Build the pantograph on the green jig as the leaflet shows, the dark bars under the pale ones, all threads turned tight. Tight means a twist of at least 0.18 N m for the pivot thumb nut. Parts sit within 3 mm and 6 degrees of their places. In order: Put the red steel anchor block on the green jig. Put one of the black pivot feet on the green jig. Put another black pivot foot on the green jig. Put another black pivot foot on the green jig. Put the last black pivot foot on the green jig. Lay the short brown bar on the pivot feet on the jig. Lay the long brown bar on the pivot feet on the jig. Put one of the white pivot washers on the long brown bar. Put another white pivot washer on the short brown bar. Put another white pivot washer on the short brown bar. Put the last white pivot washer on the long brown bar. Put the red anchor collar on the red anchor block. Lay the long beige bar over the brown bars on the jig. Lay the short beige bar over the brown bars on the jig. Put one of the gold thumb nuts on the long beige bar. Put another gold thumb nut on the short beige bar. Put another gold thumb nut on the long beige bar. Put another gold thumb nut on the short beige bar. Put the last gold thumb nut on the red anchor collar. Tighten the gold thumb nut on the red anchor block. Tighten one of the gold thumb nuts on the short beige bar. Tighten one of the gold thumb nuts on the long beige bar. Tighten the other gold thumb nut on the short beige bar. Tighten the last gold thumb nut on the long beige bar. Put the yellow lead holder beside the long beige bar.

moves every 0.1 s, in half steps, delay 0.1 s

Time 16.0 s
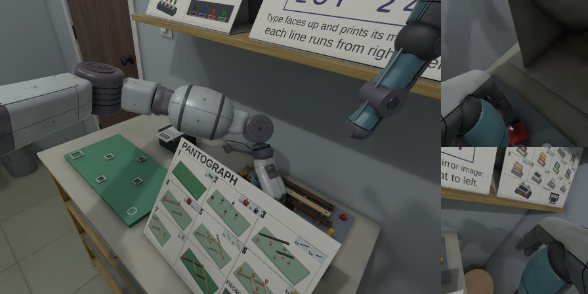C535 R549521296500600499600500507119t521486652i530630654m506630655e565495192 L542644374499600500450500587027t522475653i522409655m508446593e425565404

hold
Li499499500
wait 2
L500506502i499499500
L500508502
L500510502
L500512502502500500500
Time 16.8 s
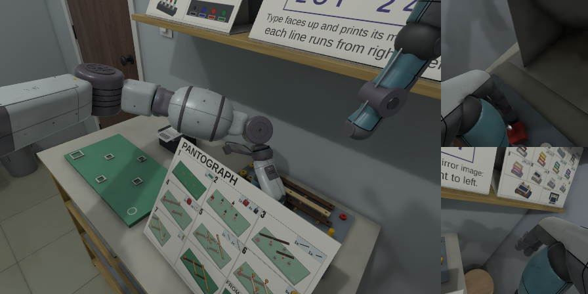C535 R549521296500600500600500507119t521486652i530630654m506630655e565495192 L542645374500600499450500587027t522475653i522409654m508446593e425566404

hold
hold
L500506502
L500502502
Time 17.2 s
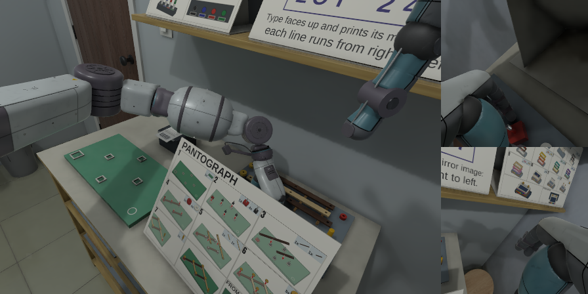C535 R549521296500600500600500507119t521486652i530630654m506630655e565495192 L542645374500600499451501587027t522475653i522409654m508446593e424566404

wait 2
Li499499500
L500502500
Lt500499500i500501500
Lt500495500i501504500
hold
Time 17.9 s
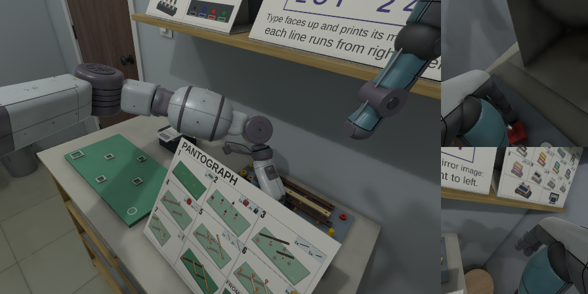C535 R549521296500600500600500507119t521486652i530630654m506630655e565495192 L542645374500600500450500587027t522475653i522409655m508446593e424566404

Lt500496500i501505500
Lt500497500i500504500
Lt500497500i500505500
Lt499497500i500505500
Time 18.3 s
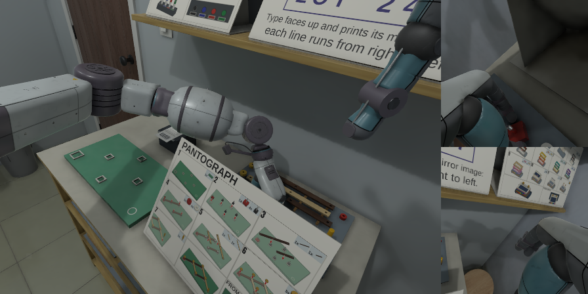C535 R549521296500600500600500507119t521486652i530630654m506630655e565495192 L542645374500600500450500587019t522469653i523412655m508446593e424566404

Lt499497500i500505500
Lt500496500i501506500
Lt500496500i501506500
Lt500496500i501506500
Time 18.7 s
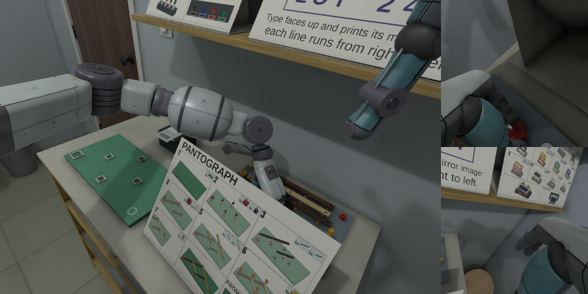C535 R549521296500600500600500507119t521486652i530630654m506630655e565495192 L542645374500600500450500587014t521466653i523417655m508446593e424566404

Lt500499500i500503499
Lt501496499i501507498m500500498
Lt500492498i501510497m500501496
Lt501491498
Lt501491498i502510498m500500496
Lm500500496
